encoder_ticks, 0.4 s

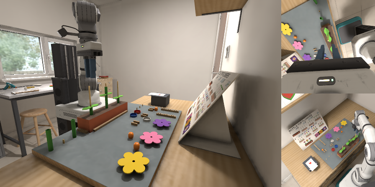R joints 43 0 111 0 69 -117, 353 -267 243, 0 1 -100, -96 28 0, 24. Torso joints 397. Camera 748 -665 281, -39 90 -21, 91 40 2
2533,2050,3315,2053,2830,722,24,397

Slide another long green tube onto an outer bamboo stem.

2627,2173,3241,2049,2779,629,24,397
